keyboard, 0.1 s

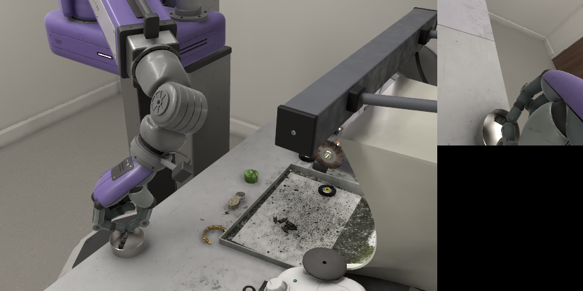R -153 507 555, 5 100 2, -97 5 -24, 0, tips 18 37 105, 20 53 102, 7 33 72, -8 29 66, -17 31 59. Camera 541, 0 52 85, 100 0 0

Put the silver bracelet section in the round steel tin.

> f5 w4
